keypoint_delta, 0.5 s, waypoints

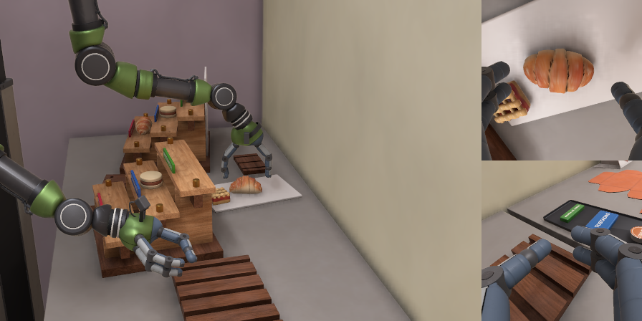R -112 611 1022, 78 26 -57, -59 0 -81, 21, tips 0 -20 145, 12 18 147, -12 19 147. L 16 684 1632, 0 100 0, 100 0 -4, 104, tips 0 61 145, 12 -59 147, -12 -60 146. Base. Camera 753, 0 37 93, 100 0 0

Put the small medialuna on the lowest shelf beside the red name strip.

R500500500497500496502500504t500500500i500501500m500500500 L500541500504500501495500501t500500500i500500500m500500500 B500500500
